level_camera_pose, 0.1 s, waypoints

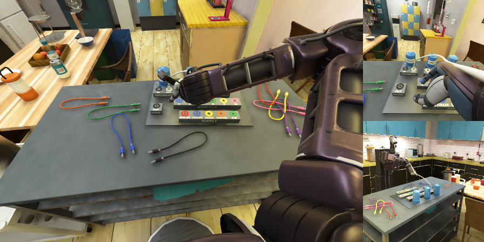R -29 330 391, -52 83 22, 35 -3 94, 16, tips 13 19 104, 13 60 105, 5 37 62, -8 34 55, -18 33 50. Base. Head -20 50. Camera 509, 0 77 64, 100 0 0
R493583348448583522535497594016t500500500i500500500m500500500r500500500l500500500 B500500500 E500500

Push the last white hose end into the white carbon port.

R493582348448582522535498594016m501500499 B502516488
